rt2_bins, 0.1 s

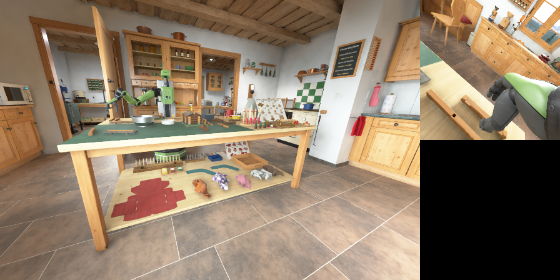R 539 -612 857, 3 0 -100, 17 -99 0, 51, tips 15 14 124, 23 79 125, 6 79 126, -10 40 66. Base. Camera 2277 -261 988, -88 38 -27, 39 92 2

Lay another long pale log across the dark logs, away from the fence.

0 126 123 129 129 128 127 121 128 128 128 128 128 128 128 128 128 128 128 128 128 128 128
